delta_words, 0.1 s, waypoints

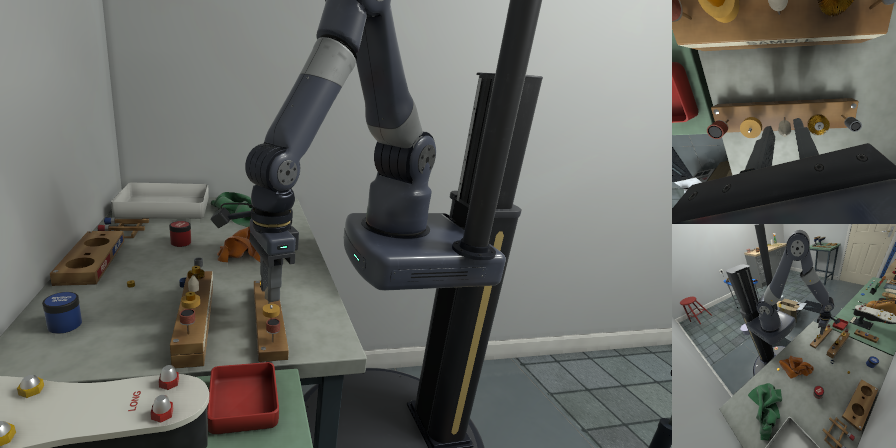R -89 377 658, 1 100 0, -45 0 89, 29. Base. Camera 1242, 3 35 94, 100 -8 0

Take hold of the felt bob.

R left 2 down 2 tipaway 0 B500500500
